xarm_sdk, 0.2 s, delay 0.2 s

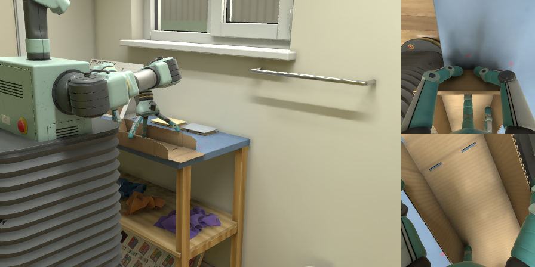R 496 45 30, -9 -29 -95, -57 80 -19, 142, tips 0 -109 127, 95 55 129, -95 55 129. L 479 283 25, 0 -3 -100, 86 52 -1, 31, tips 0 21 145, 18 -10 145, -25 -15 145. Base. Camera -593 -1152 483, 73 63 -26, 66 -75 2
right.set_servo_cartesian([496.1, 44.8, 30.1, -168.8, -13.8, -147.2])
right.set_gripper_position(850)
right.move_thumb(0.0, -109.2, 126.8)
right.move_index(94.8, 54.7, 129.1)
right.move_middle(-95.0, 55.1, 128.8)
left.set_servo_cartesian([478.6, 283.4, 25.0, -179.4, 1.3, 121.1])
left.set_gripper_position(188)
left.move_thumb(0.0, 21.3, 145.3)
left.move_index(18.2, -9.9, 144.6)
left.move_middle(-25.2, -14.8, 145.3)
base.move(0.0, 0.0, 0.0)

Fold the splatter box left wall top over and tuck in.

right.set_servo_cartesian([493.0, 43.1, 20.9, -171.2, -15.3, -146.8])
right.move_thumb(0.0, -100.9, 132.6)
right.move_index(96.7, 55.7, 127.1)
right.move_middle(-92.3, 54.4, 130.9)
left.set_servo_cartesian([479.3, 287.6, 26.4, -174.7, 8.7, 121.6])
left.set_gripper_position(36)
left.move_thumb(0.0, 10.3, 141.6)
left.move_index(5.9, -4.6, 140.5)
left.move_middle(-8.8, -5.3, 138.9)
